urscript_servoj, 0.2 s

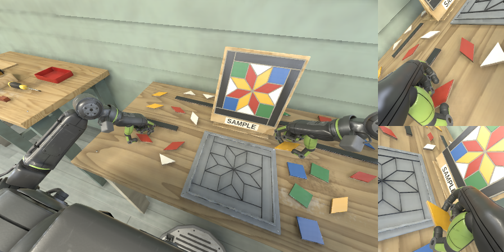R joints 110 61 -114 110 108 -44 -8, 457 -189 79, -7 8 -99, 63 77 1, 19, tips 17 23 107, 17 69 108, 7 45 62, -10 43 56, -22 42 51. L joints -4 56 16 122 79 -80 -9, 371 319 21, -7 -11 -99, -83 55 -1, 26, tips 16 -18 106, 16 -75 107, 6 -44 75, -10 -40 66, -22 -39 59. Torso joints 347. Base. Camera 96 26 476, 64 23 -73, 33 -94 0
servoj([1.9169, 1.0685, -1.9871, 1.9173, 1.8793, -0.7690, -0.1356]) # right
rq_move(204) # right
set_thumb([0.017, 0.023, 0.107]) # right
set_index([0.017, 0.069, 0.108]) # right
set_middle([0.007, 0.045, 0.062]) # right
set_ring([-0.010, 0.043, 0.056]) # right
set_little([-0.022, 0.042, 0.051]) # right
servoj([-0.0669, 0.9834, 0.2808, 2.1297, 1.3805, -1.4023, -0.1523]) # left
rq_move(186) # left
set_thumb([0.016, -0.018, 0.106]) # left
set_index([0.016, -0.075, 0.107]) # left
set_middle([0.006, -0.044, 0.075]) # left
set_ring([-0.010, -0.040, 0.066]) # left
set_little([-0.022, -0.039, 0.059]) # left
set_torso([0.347])
set_base([0.000, 0.000, 0.0000])

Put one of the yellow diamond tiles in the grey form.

servoj([1.8253, 0.9593, -1.9296, 1.9049, 2.0136, -0.7964, -0.3978]) # right
rq_move(245) # right
set_thumb([0.017, 0.028, 0.105]) # right
set_index([0.018, 0.062, 0.106]) # right
set_ring([-0.010, 0.042, 0.056]) # right
servoj([-0.0655, 0.9818, 0.2741, 2.1239, 1.3782, -1.3990, -0.1567]) # left
set_index([0.016, -0.074, 0.107]) # left
set_middle([0.006, -0.044, 0.074]) # left
set_ring([-0.010, -0.040, 0.067]) # left
set_little([-0.022, -0.039, 0.060]) # left
